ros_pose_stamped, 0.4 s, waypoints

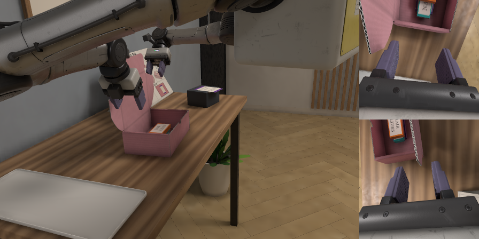R 645 -214 984, -29 66 -70, 92 38 -2, 40. L 436 110 975, 19 -45 -87, -92 -38 0, 62. Base. Camera -195 646 1207, 61 -72 -34, -78 -63 -5
right_pose: {position: {x: 0.6446, y: -0.2137, z: 0.9841}, orientation: {x: -0.516, y: -0.763, z: -0.210, w: 0.329}}
right_gripper: {position: 0.0401}
left_pose: {position: {x: 0.4361, y: 0.1105, z: 0.9753}, orientation: {x: 0.804, y: -0.538, z: 0.209, w: 0.140}}
left_gripper: {position: 0.0618}
base: {forward: 0.0000, left: 0.0000, turn_left: 0.000}

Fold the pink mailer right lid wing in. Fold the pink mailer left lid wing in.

left_pose: {position: {x: 0.4806, y: 0.1655, z: 0.9899}, orientation: {x: 0.768, y: -0.513, z: 0.315, w: 0.220}}
left_gripper: {position: 0.0398}
